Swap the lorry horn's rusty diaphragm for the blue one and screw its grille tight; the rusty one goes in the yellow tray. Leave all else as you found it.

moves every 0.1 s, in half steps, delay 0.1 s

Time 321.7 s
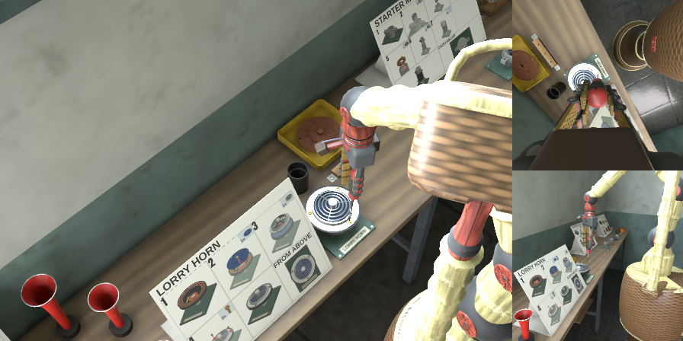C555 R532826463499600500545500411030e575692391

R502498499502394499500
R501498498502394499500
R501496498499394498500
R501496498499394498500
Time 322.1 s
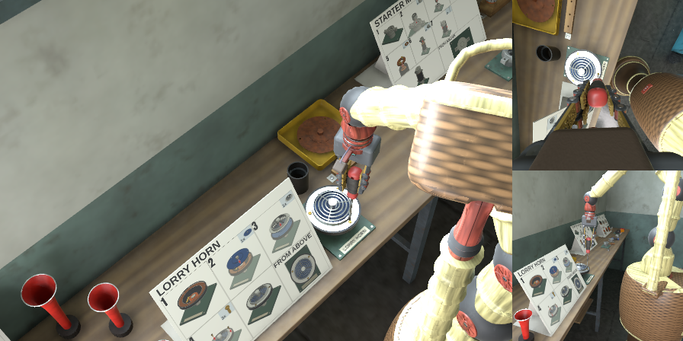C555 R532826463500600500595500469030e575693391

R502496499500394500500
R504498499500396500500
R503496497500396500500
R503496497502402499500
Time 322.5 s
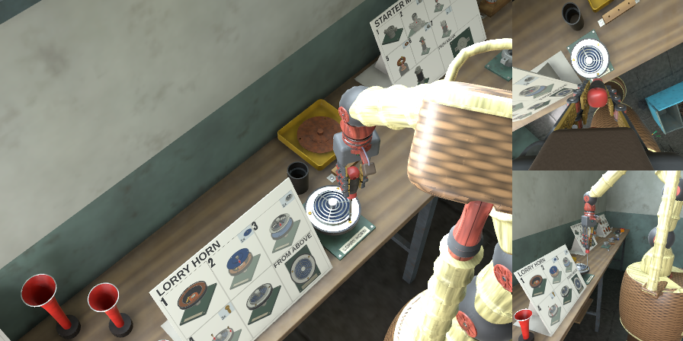C555 R532826463500600500589500545030e575693391

R504496499502438499500
R504498499500476500500
hold
R502496499
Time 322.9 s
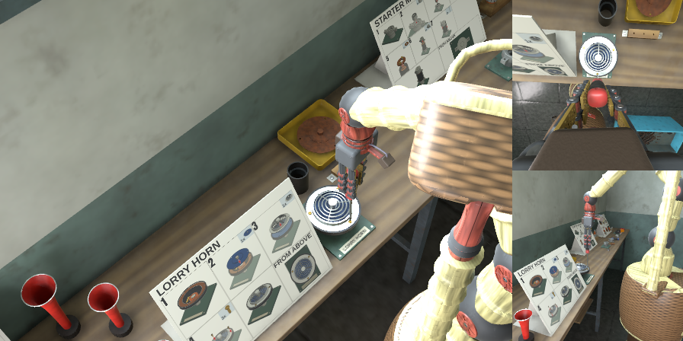C555 R532826463500600500566500575030e575693391

hold
hold
R501502498
R500506500
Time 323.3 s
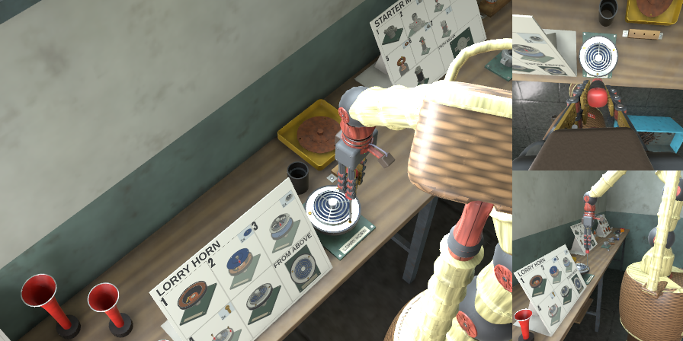C555 R532826463500600500566500575030e575693391

R500506500
R502500499501500502500
hold
Re494496510
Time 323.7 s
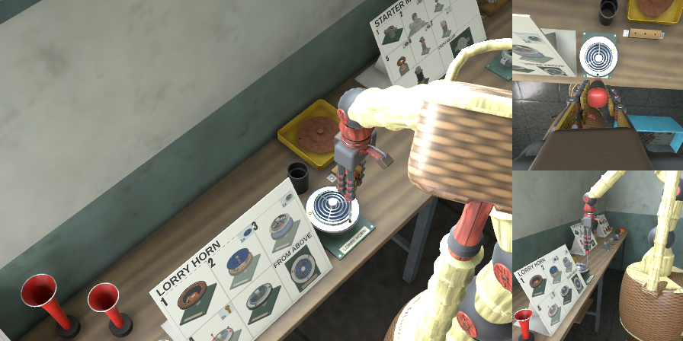C555 R532827463500600500566500575030e575693392

R502498499
hold
R502498499501508502500
R502498499501544502500
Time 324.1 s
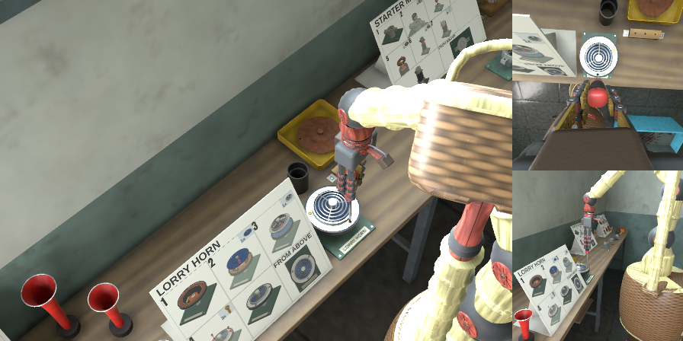C555 R532827463500600500567500574030e574693393

R504498499501584502500
R504498499501604502500
R504498499501608502500
R502498499501606502500
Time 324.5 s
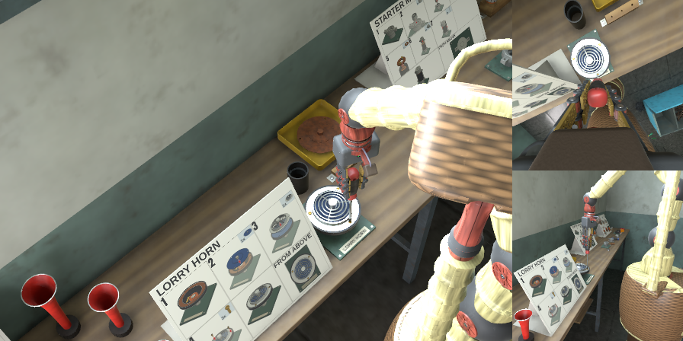C555 R532827463500600500599500513030e574693393

R502498499501606502500
R502498499501608502500
R504498499501608502500
R503498497501608504500
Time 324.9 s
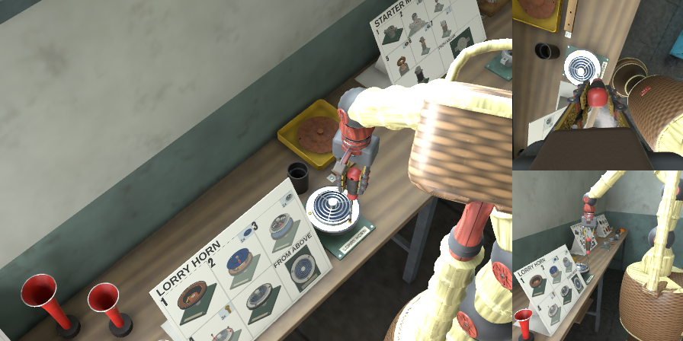C555 R532827463501600500578499438030e574693393

R503498497501608504500
R501498498501606502500
R502498499501606502500
R502498499501608504500
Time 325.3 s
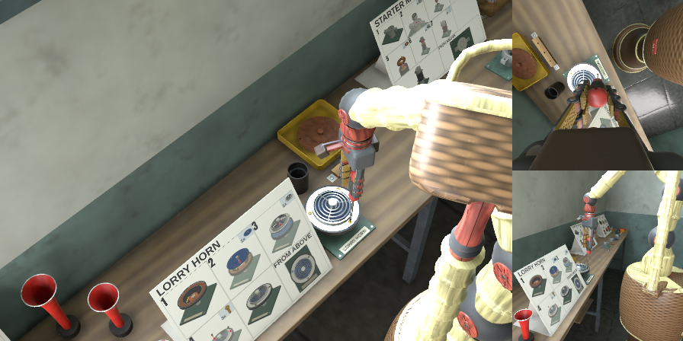C555 R533827463501600500510500401030e574693393

R504498499501608504500
R504498499501608504500
R501498498501600504500
R501492498502556501500
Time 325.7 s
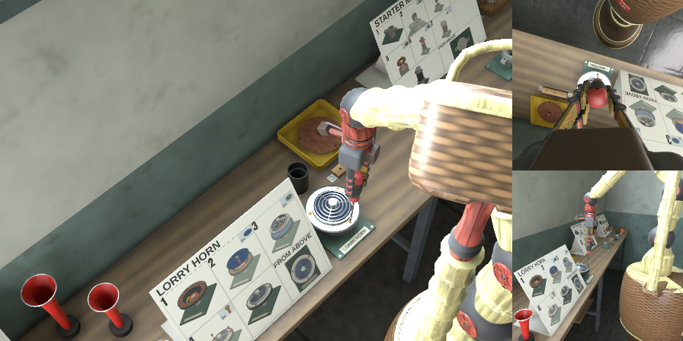C555 R533827463500600500437500423030e575693392

R502488499502504501500
R502486501501452502500
R502492499501414502500
R501496498500398500500
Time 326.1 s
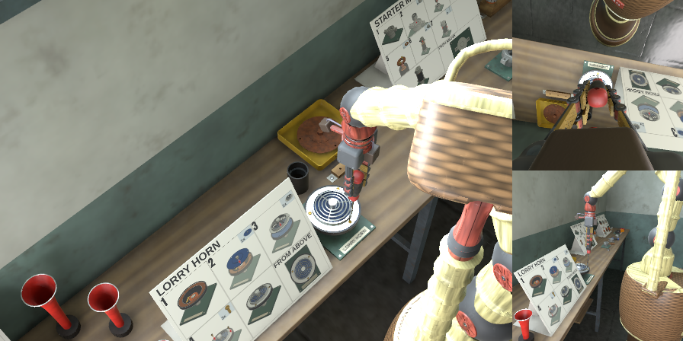C555 R533826463500600500460500409030e575692391

R502496499500396500500
R502496499500394500500
R504496499500394500500
R503496497502394499500
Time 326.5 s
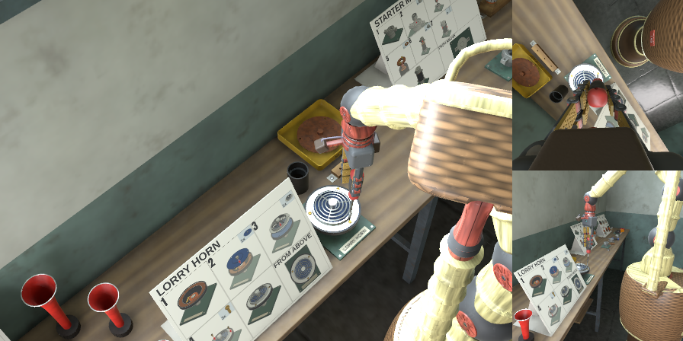C555 R532826463499600500527500404030e575692391

R501496498502396499500
R501498498499396498500
R502498499499394498500
R502496499500394500500
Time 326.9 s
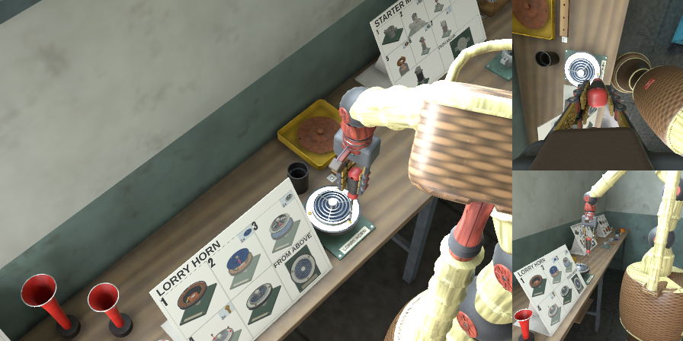C555 R532826463500600500592500460030e575692392

R504496499500394500500
R503496497500394500500
R503496497500394500500
R501496498502394499500
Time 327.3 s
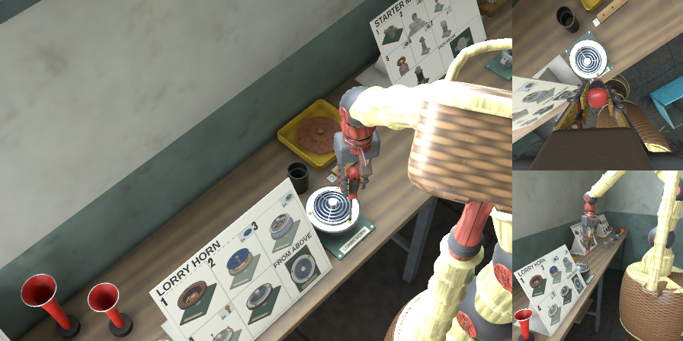C555 R532826463500600500596500527030e575692392

R502498499502402499500
R504498499500438500500
R504496499
hold
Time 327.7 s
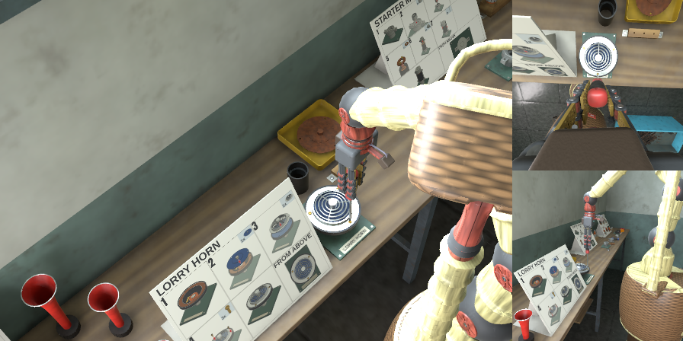C555 R532826463500600500566500575030e575693391

hold
R502502499
R500506500
R500504500500498500500
R502500499
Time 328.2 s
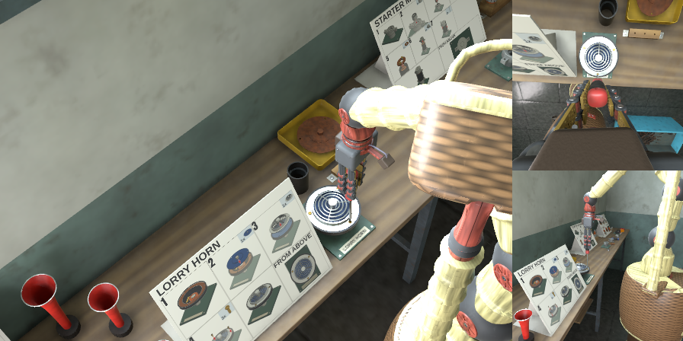C555 R532827463500600500566500575030e574693392

hold
hold
R504498499501546502500
R504498499501590502500
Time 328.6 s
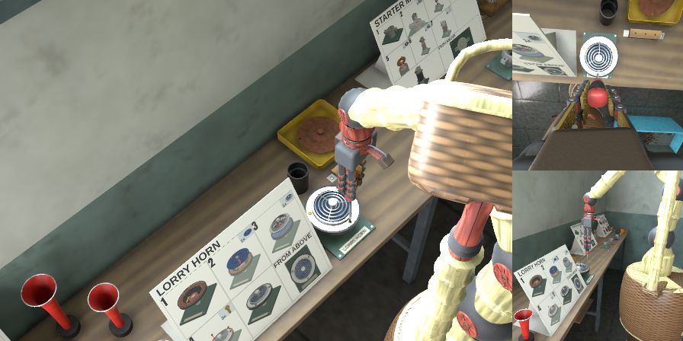C555 R532827463500600500568500573030e575693392

R502498499501606502500
R502498499501606502500
R502498499501608502500
R504498499501608502500
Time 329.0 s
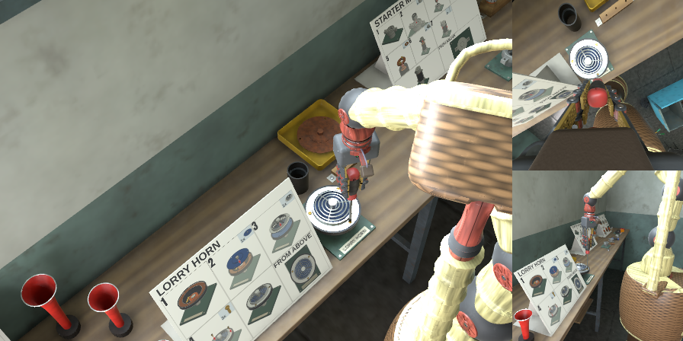C555 R532827463500600500600500503030e574693392

R504498499501608502500
R504498499501608502500
R502498499501606502500
R501498498501606502500
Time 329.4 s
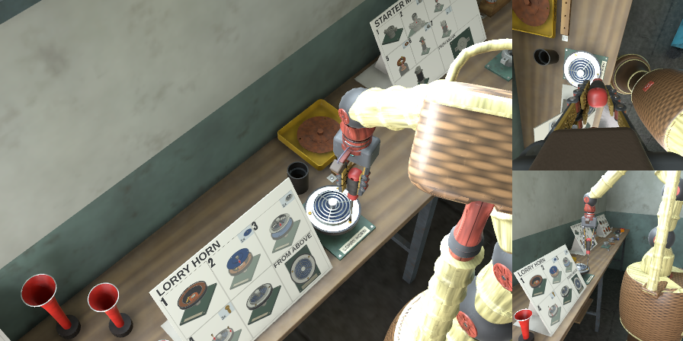C555 R533827463500600500578500438030e575693392

R501500498501608502500
R503500497501608504500
R504500499501608504500
R504500499501608504500
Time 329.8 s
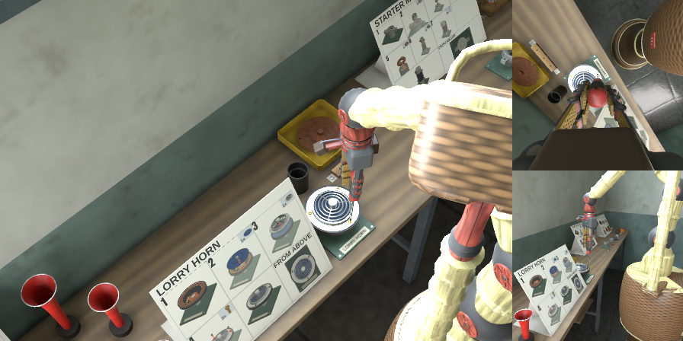C555 R533827463501600500500500400030e575693392

R502500499501608502500
R502498499501598502500
R502494499502556501500
R502488499502506501500
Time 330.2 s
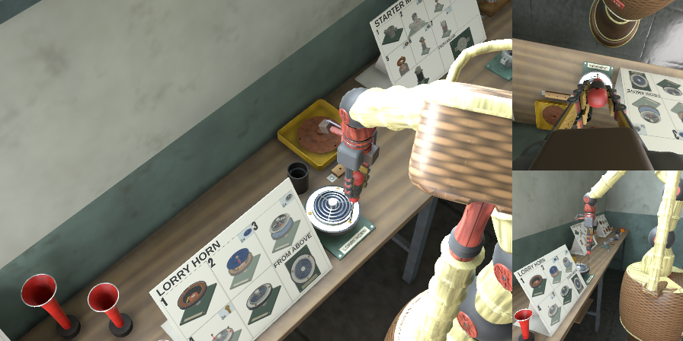C555 R533827463500600499433500426030e575693392

R502486499502454501500
R502490499502414501500
R503496497500396500500
R504498499500394500500
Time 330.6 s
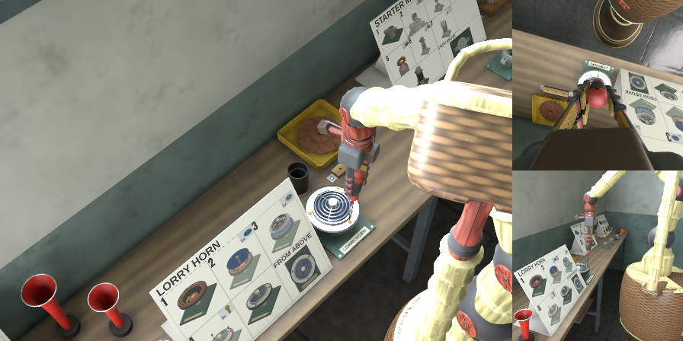C555 R533826463500600501469501405030e575693391

R502498499500396500500
R502496499500396500500
R501496498499394498500
R501496498500394500500
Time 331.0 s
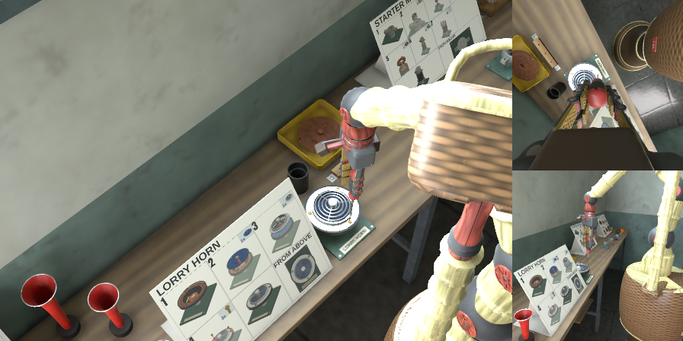C555 R532826463500600500536501407030e575693391

R501496498500394500500
R504496499500396500500
R504498499500394500500
R501498498502394499500
